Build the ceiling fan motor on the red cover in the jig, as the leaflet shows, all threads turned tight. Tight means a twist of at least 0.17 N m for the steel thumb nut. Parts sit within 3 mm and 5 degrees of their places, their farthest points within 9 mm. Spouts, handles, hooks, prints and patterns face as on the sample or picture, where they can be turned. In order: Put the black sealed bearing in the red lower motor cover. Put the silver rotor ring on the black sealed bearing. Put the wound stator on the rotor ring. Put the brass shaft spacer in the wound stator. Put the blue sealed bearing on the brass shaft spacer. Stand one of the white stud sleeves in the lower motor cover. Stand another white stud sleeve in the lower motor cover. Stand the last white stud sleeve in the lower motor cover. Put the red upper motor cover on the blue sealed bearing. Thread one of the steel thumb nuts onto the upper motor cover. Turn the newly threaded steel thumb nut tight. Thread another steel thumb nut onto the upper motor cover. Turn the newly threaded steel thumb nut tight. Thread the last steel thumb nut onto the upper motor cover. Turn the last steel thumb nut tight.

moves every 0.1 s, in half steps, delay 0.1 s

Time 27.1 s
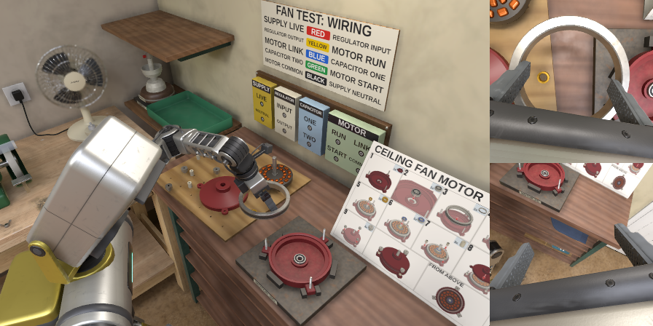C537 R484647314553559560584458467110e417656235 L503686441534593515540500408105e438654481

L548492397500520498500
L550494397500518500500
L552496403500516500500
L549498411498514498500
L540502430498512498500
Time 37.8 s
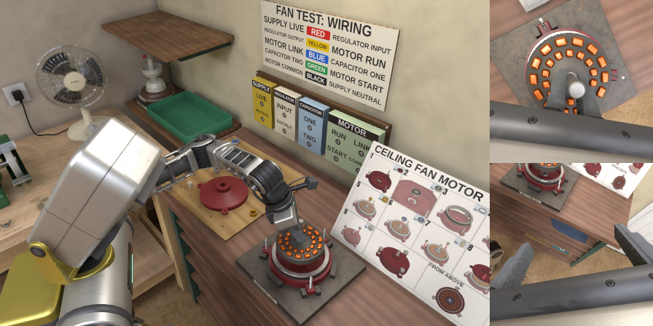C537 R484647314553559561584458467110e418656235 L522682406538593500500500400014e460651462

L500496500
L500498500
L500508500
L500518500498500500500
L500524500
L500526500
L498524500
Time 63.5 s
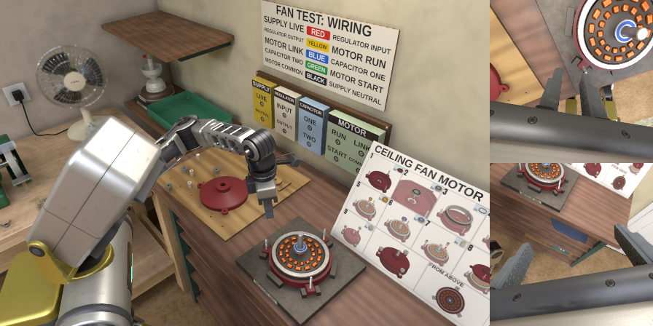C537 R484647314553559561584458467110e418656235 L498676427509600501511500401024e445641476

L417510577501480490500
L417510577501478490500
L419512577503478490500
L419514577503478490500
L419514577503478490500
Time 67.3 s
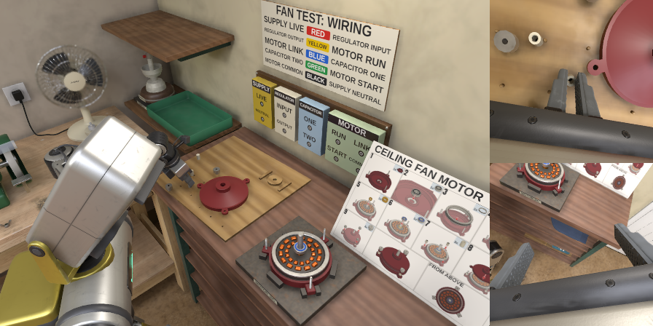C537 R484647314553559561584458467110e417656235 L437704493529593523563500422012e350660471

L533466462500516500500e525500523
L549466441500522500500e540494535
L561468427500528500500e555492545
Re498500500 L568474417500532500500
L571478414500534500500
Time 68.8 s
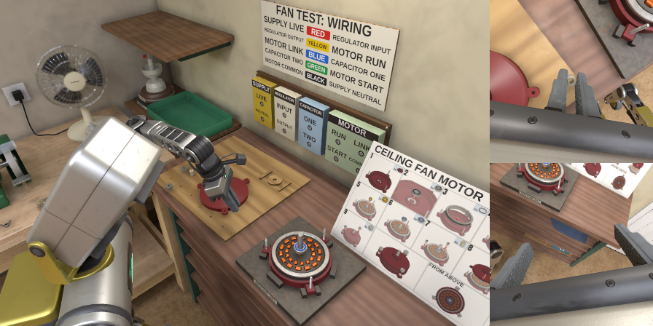C537 R484647314553559561584458467110e418656235 L483687437537593493479501402012e414647490

L559490424498538500500
L559490422500538500500
L559490422500536500500
L562490421500536498500e584484455
L564492419498538498500
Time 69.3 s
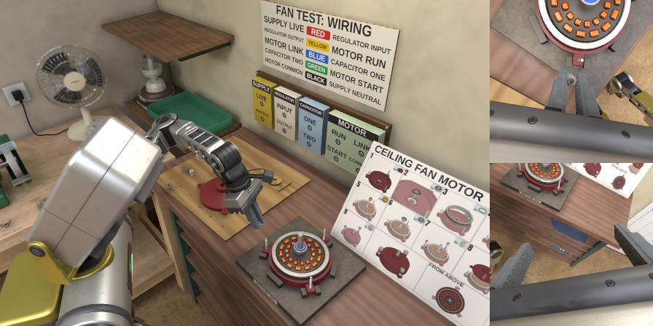C537 R484647314553559561584458467110e417656235 L499684416531593480447500415012e438644481

L564492417498538500500
L566494415500534500500
L566494415500532498500
L562496421500528498500
L554500432500524498500
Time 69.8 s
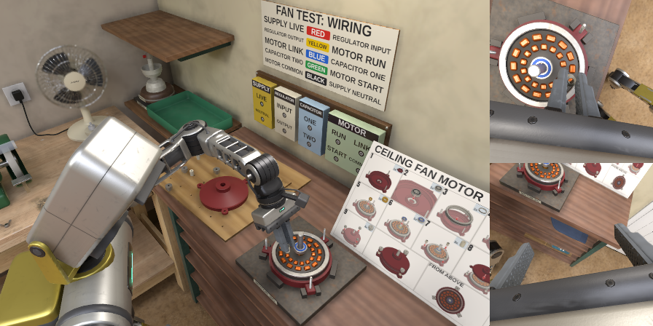C537 R484647314553559560584458467110e418656235 L516682393523593471422500437012e459643462

L540506452500516500500
L524510471498510500500
L512506487
hold
hold
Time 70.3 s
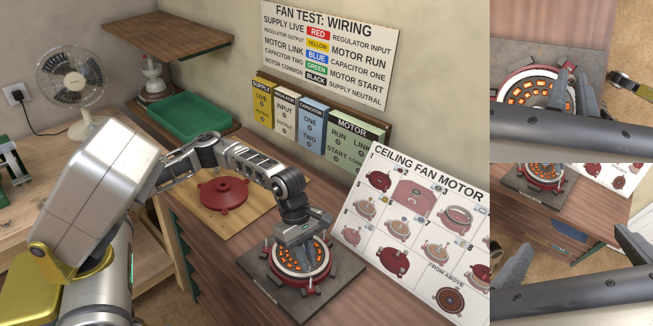C537 R484647314553559561584458467110e418656235 L524684384520593468416500446012e465644454

hold
L505506493
L510512485
L508518485
L505520495
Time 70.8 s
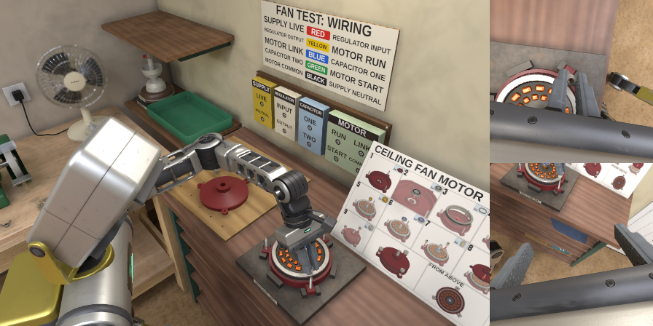C537 R484647314553559561584458467110e418656235 L525686382520593468416500446012e466645452

L502524500
L500528500
L500538500
L500546500
L500540500
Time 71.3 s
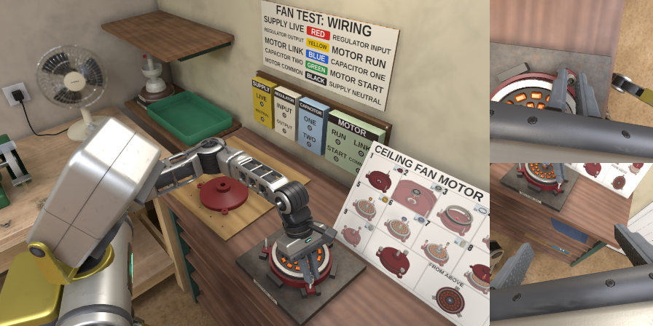C537 R484647314553559561584458467110e418656235 L525695381520593468416500446012e466649453

L500528500
L500514500
hold
hold
L500502500502500500508
hold
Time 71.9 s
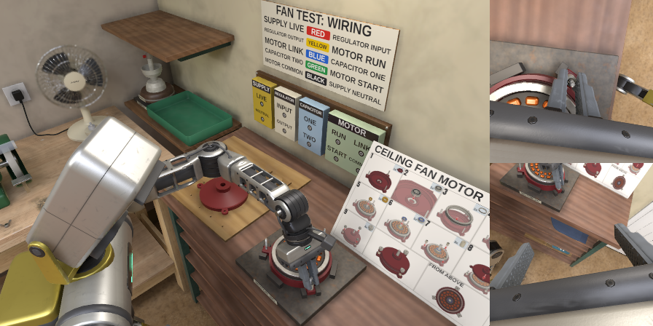C537 R484647314553559561584458467110e418656235 L525698381520593468416500446012e466651453

hold
L500498500
L498492502
L495482505
L487476511498498500500
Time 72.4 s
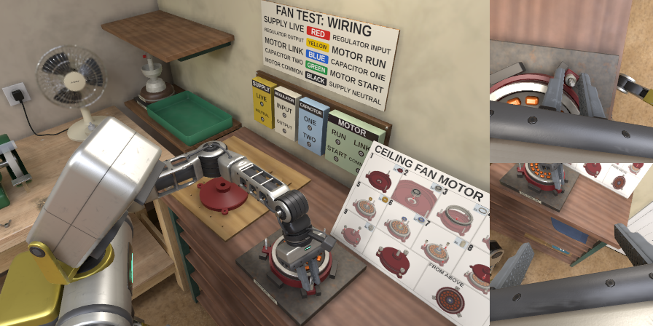C537 R484647314553559561584458467110e418656235 L525698382520593469416500446020e466650453

L474472517498492500500
L458472533500484500504
L445472554500476500500e452474563
L439476573500470500500
L438478585500466500500
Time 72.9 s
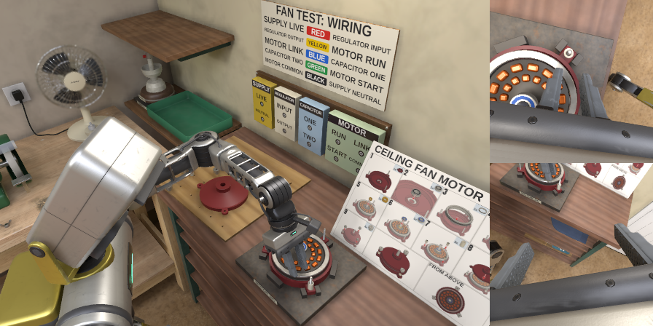C537 R484647314553559561584458467110e418656235 L515690391525592471424500435024e456645466

L439482590500464500500
L441486590500462500500
L445488588500462500500
L448490585500462500500
L450490585500462500500
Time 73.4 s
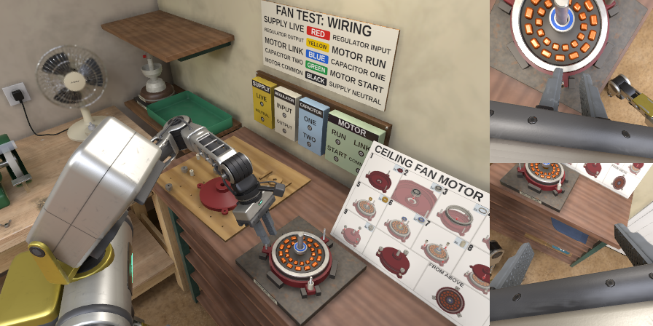C537 R484647314553559561584458467110e418656235 L499686415534592481451500413024e435645483

L452490583500462500500
L454492581500462500500e416504530
L454494579500462500500e419504523
L454494579500462500500e417508519
L454496579500464500500
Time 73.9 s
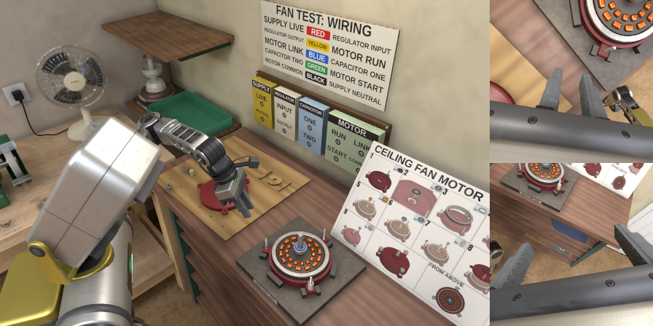C537 R484647314553559561584458467110e417656235 L486684436540592494484500401024e412646490

L456496579500464500500
L456496579500462500500
L456496579500462500500
L454496579502462500500
L454498579502462500500
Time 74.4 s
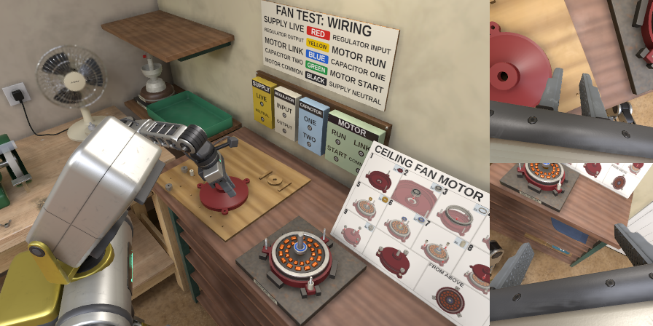C537 R484647314553559561584458467110e417656235 L475683458540591507519499402024e391651491

L456500579500462500500
L456500581500462500500
L454500581500462500500
L454500583502462500500e452518482
L454502583502462500500e455516485
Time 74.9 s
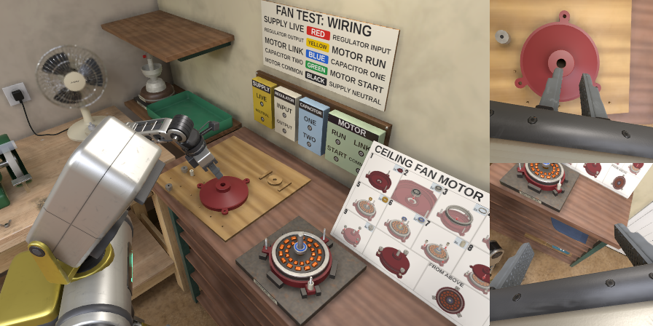C537 R484647314553559561584458467110e417656235 L462682480535591521552499415024e376655487

L454504585502462500500e464516484
L454506587500462500500
L451508591500462500500
L451512595502462500500
L452516597502464500500
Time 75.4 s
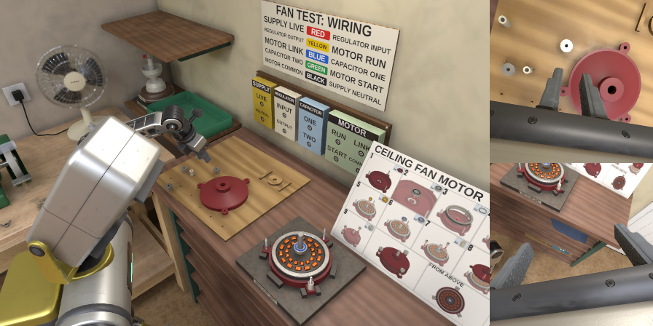C537 R484647314553559561584458467110e417656235 L449684503526591532578500438024e367658483

L452522599502464498500e483506490
L457530594502466498500e493504495
L468538581502472500500e496502498
L481538562502478500500
L493534539502486500500
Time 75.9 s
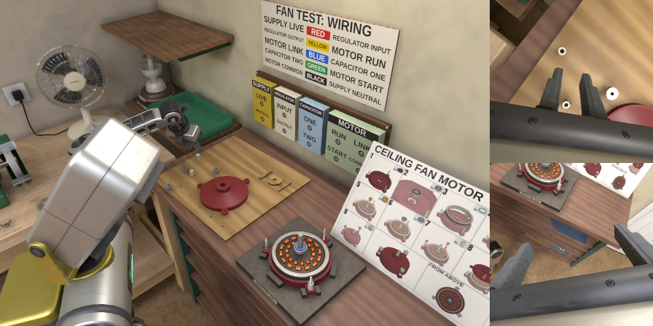C537 R484647314553559561584458467110e417656235 L439692527515591539593500464024e364658482

L498524520500492500500
L501510506
hold
hold
hold
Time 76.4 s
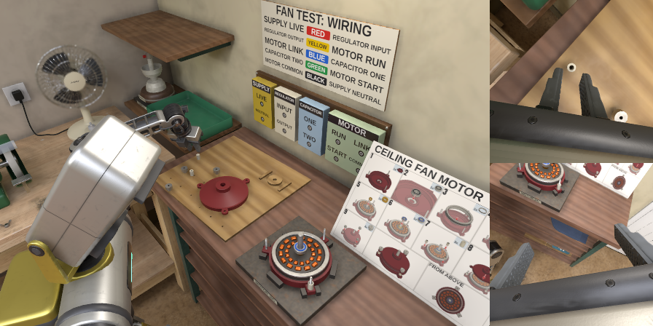C537 R484647314553559561584458467110e417656235 L438696531513591540595500469024e365658482

L502512504
L503524508
L507532513
L506536517
L504532515
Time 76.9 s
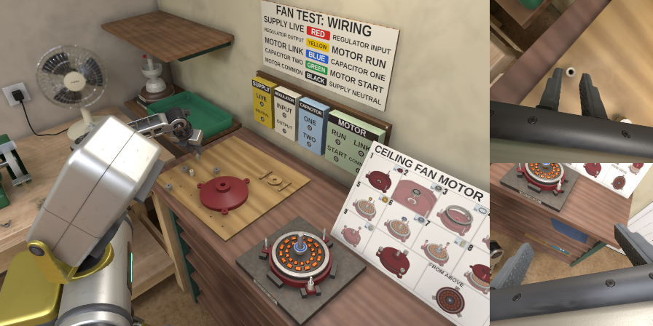C537 R484647314553559561584458467110e417656235 L439702534513591540595500469024e366657483

L503524510
L504512504
L502504502
hold
hold
L500500500500500500486
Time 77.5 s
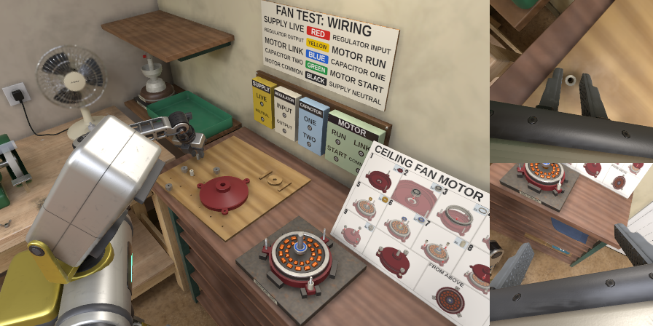C537 R484647314553559561584458467110e417656235 L440706535513591540595500469024e367657483

hold
hold
L500500500500500500497
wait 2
L500498500
L500486498
L505474495500502500500
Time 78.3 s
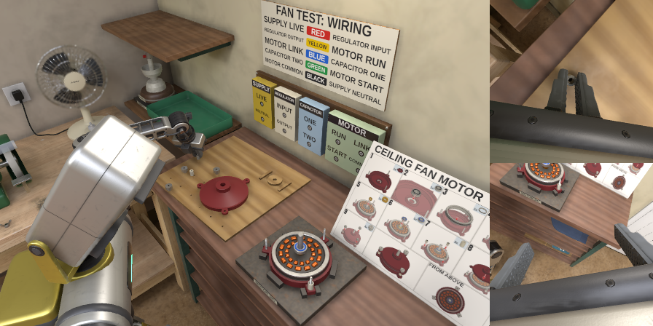C537 R484647314553559561584458467110e417656235 L440705535513591540595500469012e367657483

L518468480500504500500
L533466462500508500500e511504505
L551466442500512500500e521504510
L563470427500514500500
L570476418500516500500
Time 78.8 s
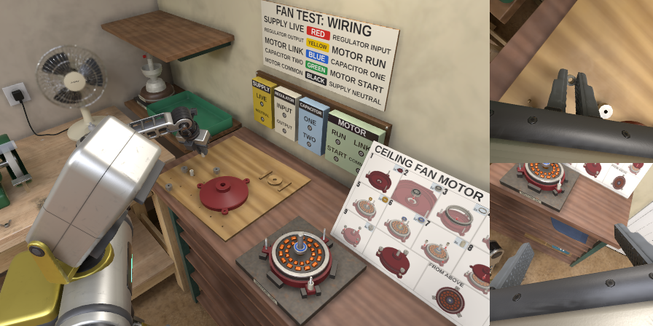C537 R484647314553559561584458467110e417656235 L450696523517591539592500461012e371657485

L570478416500518500500
L570482416500520500500
L572482416500522500500
L572484416500522500500
L572484416500522500500
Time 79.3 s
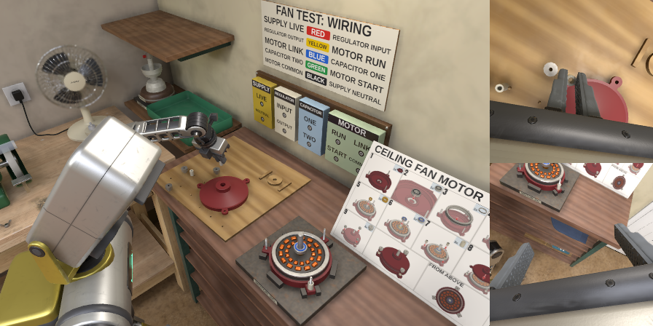C537 R484647314553559561584458467110e417656235 L469691501524590536583500445012e386653490

L572486416498522500500
L572486414498522500500
L572488414500522500500e585476500
L572488414500524500500
L572486416500524500500
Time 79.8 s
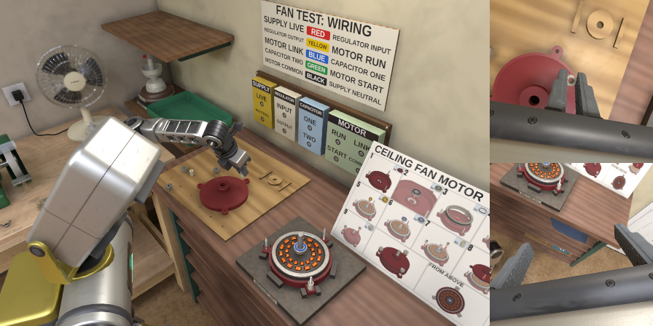C537 R484647314553559561584458467110e417656235 L489687478530590530570500428012e407648491

L571490414500524500500
L572490414500522500500
L572490414498522500500
L572490414498522500500e582482467
L570492416500522498500e579478461
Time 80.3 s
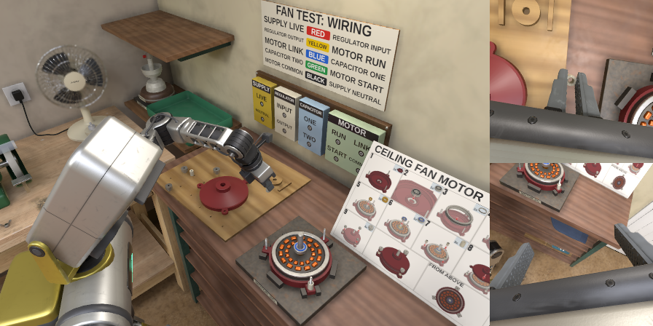C537 R484647314553559561584458467110e417656235 L508684454535591522553500415012e431644484

L571490414500520498500
L571492414500520500500
L572494414500520500500
L570496416500518498500
L566498421500514498500
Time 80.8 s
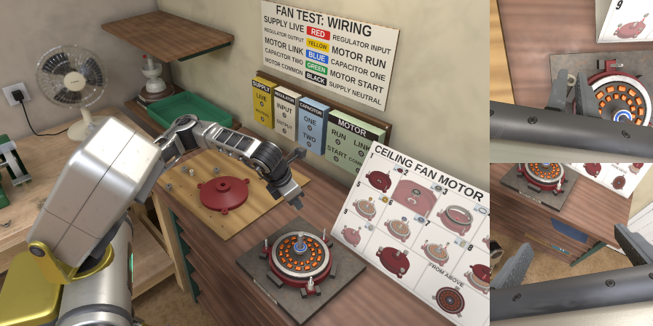C537 R484647314553559561584458467110e417656235 L527682431539591516537500407012e452640470

L556502432500512500500
L542506451498510500500
L526508469
L512506487500502498500
hold
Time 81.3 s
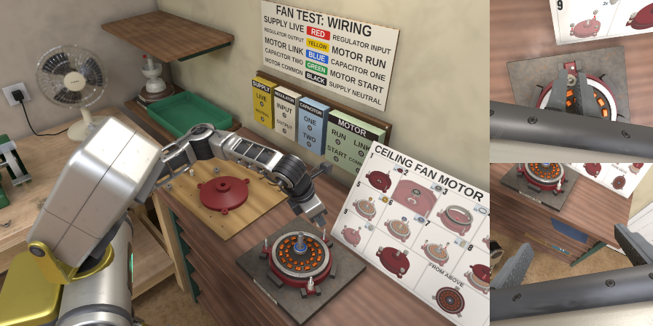C537 R484647314553559561584458467110e417656235 L537684419540591513531500405012e461641460

L500500500
hold
L502500500
L512504503
L521508507
L519514506
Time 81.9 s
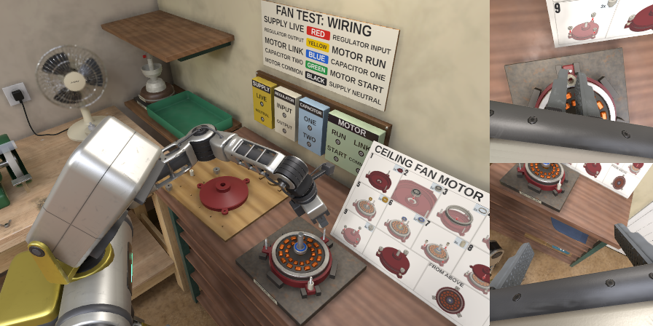C537 R484647314553559561584458467110e417656235 L539685420540591513531500405012e462642459

L510520503
L504524502
L502526500
L500538500
L498548500
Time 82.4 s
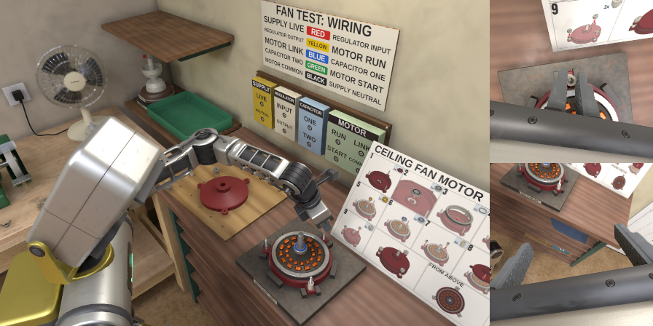C537 R484647314553559561584458467110e417656235 L541692420540591513531500405012e462645458

L500544500
L500528500
L500514500
hold
hold
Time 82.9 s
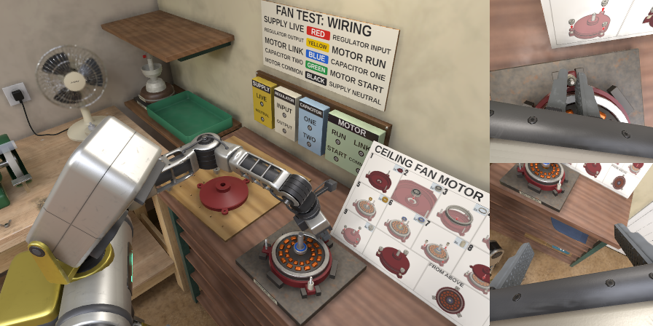C537 R484647314553559561584458467110e417656235 L541698420541590513531500405012e462648459

L500500500500500500508
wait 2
L500500500
L498498500
L494488499
L486474500
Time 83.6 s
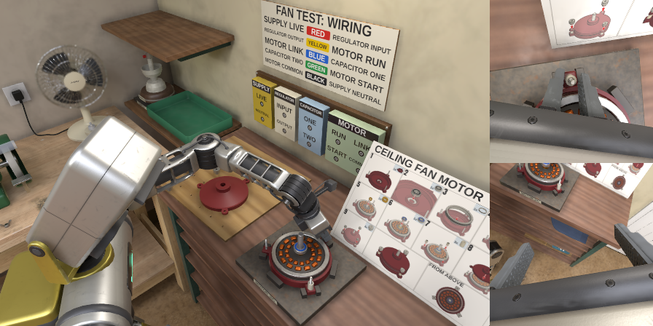C537 R484647314553559561584458467110e417656235 L540698421540591513531500405020e462648459

L471468511
L451470524500502502504e465476540
L432476544500504502500
L419478559
L412484566500504502500
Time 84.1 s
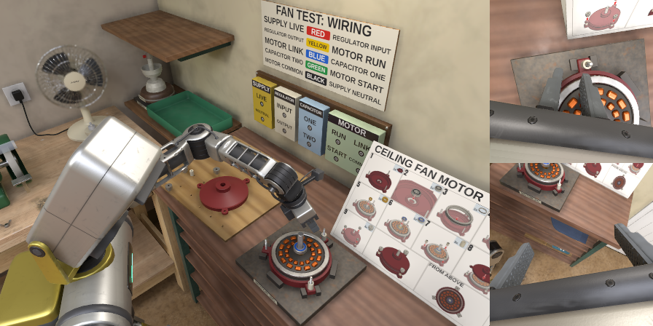C537 R484647314553559561584458467110e417656235 L528691427540591512529500404024e451644471

L411488570500504502500
L411490570500506502500
L411492572500506502500
L411494572500506502500
L413496572
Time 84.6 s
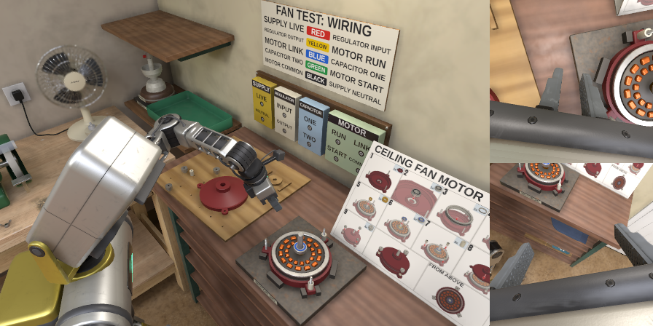C537 R484647314553559561584458467110e417656235 L504688446540591510524500403024e424646487

L413496572500504504500
L413498572500506504500
L413498574500506502500
L413500574500506502500
L413500572500506502500
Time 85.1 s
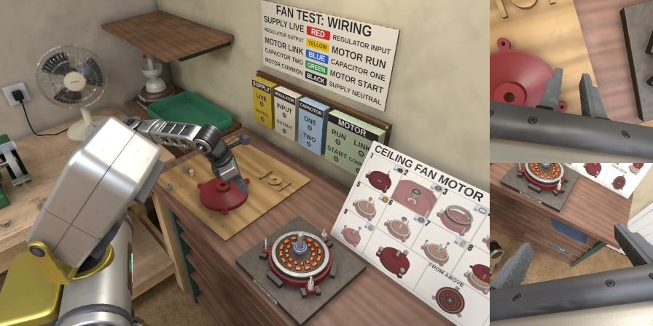C537 R484647314553559561584458467110e417656235 L481687466540591508520500402024e392652491

L415502573500506502500
L415502575500504502500e403528467
L415504575500504504500
L415506575500506502500
L415508575
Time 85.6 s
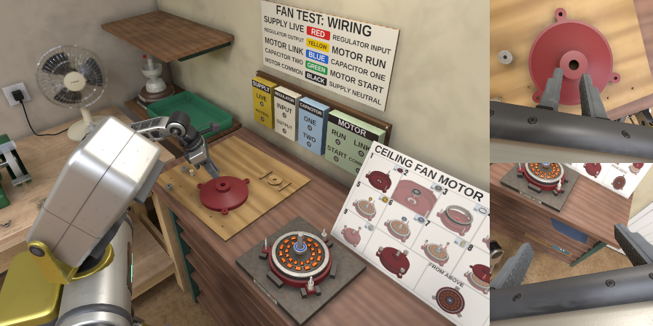C537 R484647314553559561584458467110e417656235 L458687485538592505515499401024e365658482

L417510577502504502500e440522461
L419514575502504502500e454522464
L427520570500504502500e463518470
L438526561500504502500
L463530544
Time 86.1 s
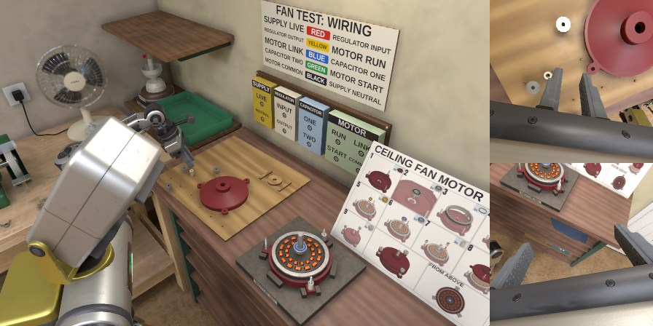C537 R484647314553559561584458467110e417656235 L436691505538592504511499401024e353663473

L485528524
L497516510
L500506502
hold
hold
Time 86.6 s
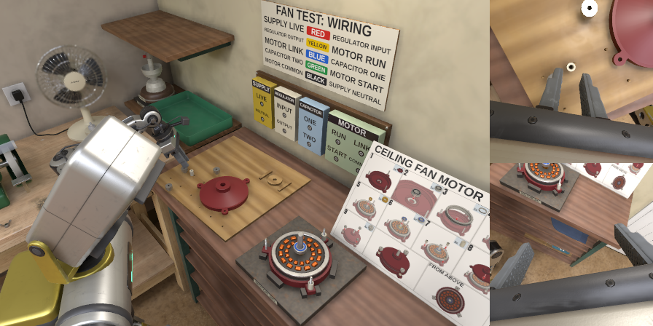C537 R484647314553559561584458467110e417656235 L433696509537593504510500401024e352663472

L506510501
L510522501
L514532502
L516538502
L514534502e507508505
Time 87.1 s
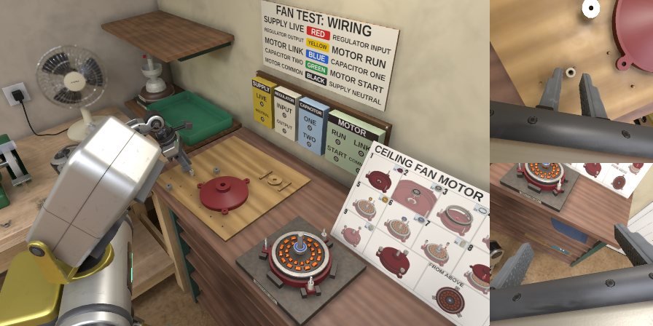C537 R484647314553559561584458467110e417656235 L436702510537593504510500401024e353663473

L510524501e507506505
L506512501
hold
hold
hold
L500500500500500500486
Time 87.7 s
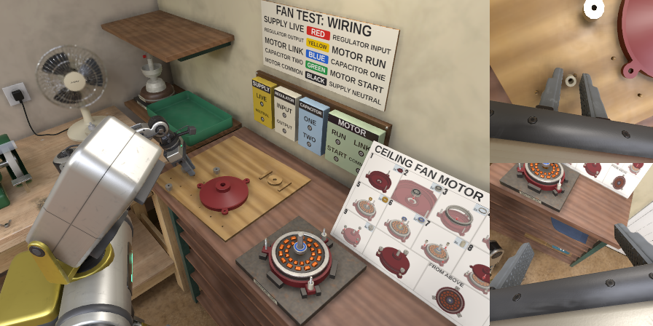C537 R484647314553559561584458467110e417656235 L437706510537593504510500401024e354664474

hold
hold
L500500500500500500496
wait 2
L500492500
L500480498
L510468487500502500500
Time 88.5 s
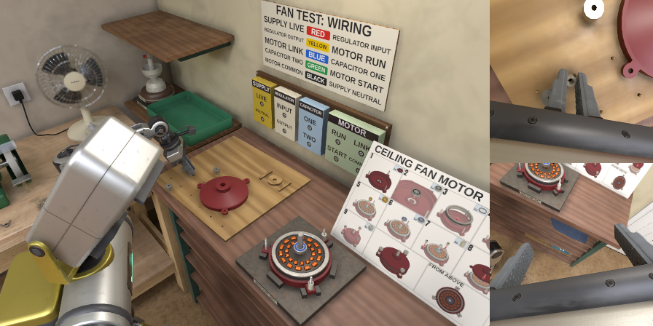C537 R484647314553559561584458467110e417656235 L437704510537593504510500401013e354663474

L522462468500504500500
L535462446500506500500
L547464427500506500500e520498516
L554468414500508500500e533494524
L557472410500508500500e537490526
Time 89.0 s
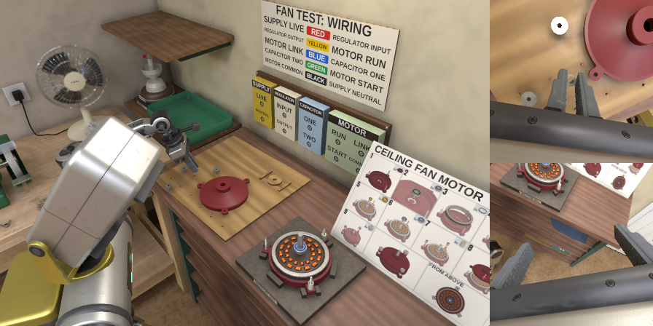C537 R484647314553559561584458467110e417656235 L446695497538593503506501400013e358662478

L557478408498508500500e545486529
L559478408498510500500e552482534
L559482408498510500500e564480536
L559482408500510500500
L559482408500510500500
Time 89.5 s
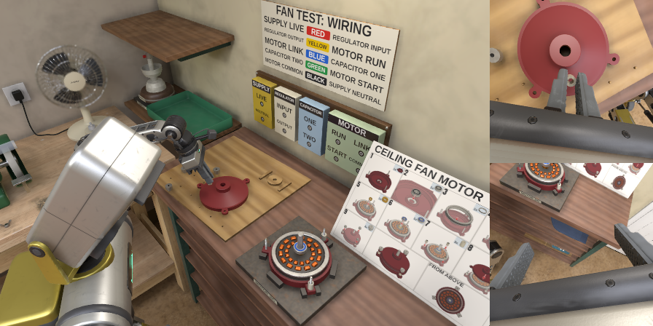C537 R484648314553559560584458467110e418656235 L461689472537593499498500400013e375657486

L559484408500510500500
L559484406498510500500
L559486406498510500500e605464512
L559486408500510498500
L559488408500510498500
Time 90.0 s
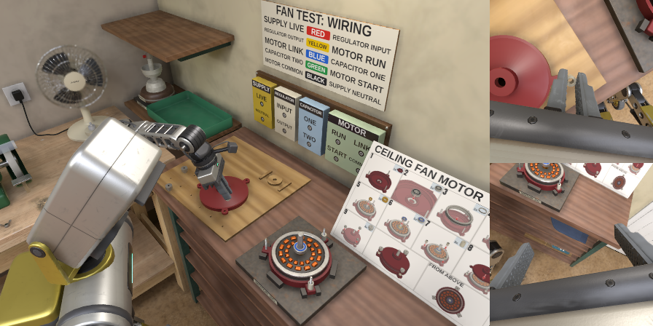C537 R484647314553559561584458467110e418656235 L477685447537593496488500401013e403647491

L557490406498510500500
L559490406500508500500
L557494412500508500500e605472466
L552498419e591474460
L540502436498504498500e566482465
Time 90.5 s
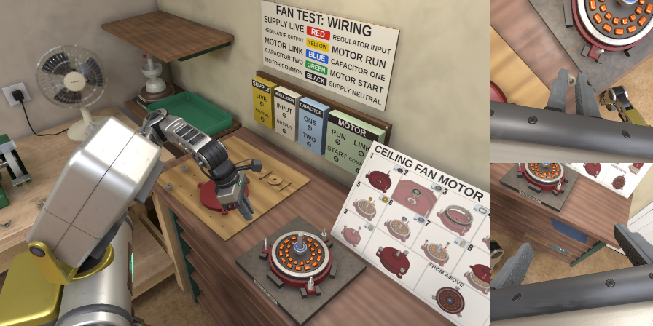C537 R484647314553559561584458467110e417656235 L492683423536593493481500402013e432640483

L527508457500504498500
L515508478
L507504491
hold
hold
